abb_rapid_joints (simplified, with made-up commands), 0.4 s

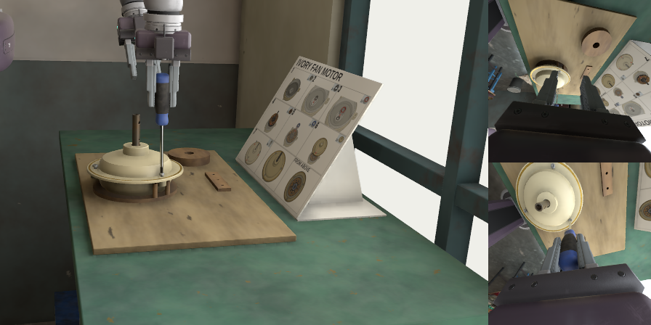R joints -20 20 36 96 0 28 116, 403 -64 1023, 0 0 -100, 99 -11 0, 27. L joints 23 4 73 65 35 50 -139, 418 233 1029, 8 -44 -89, 100 0 9, 42. Torso joints 837. Base. Camera 199 -1208 1238, 29 92 -27, 96 -29 6
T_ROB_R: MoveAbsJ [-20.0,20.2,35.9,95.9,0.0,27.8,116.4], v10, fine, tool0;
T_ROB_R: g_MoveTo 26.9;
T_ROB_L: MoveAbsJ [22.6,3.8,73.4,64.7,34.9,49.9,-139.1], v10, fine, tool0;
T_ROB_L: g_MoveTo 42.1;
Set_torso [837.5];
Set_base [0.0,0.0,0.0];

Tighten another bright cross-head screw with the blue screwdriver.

T_ROB_R: MoveAbsJ [-20.1,20.4,36.1,95.9,0.0,27.3,136.2], v10, fine, tool0;
T_ROB_R: g_MoveTo 0.0;
T_ROB_L: MoveAbsJ [22.6,3.8,73.3,64.7,34.8,49.9,-139.1], v10, fine, tool0;
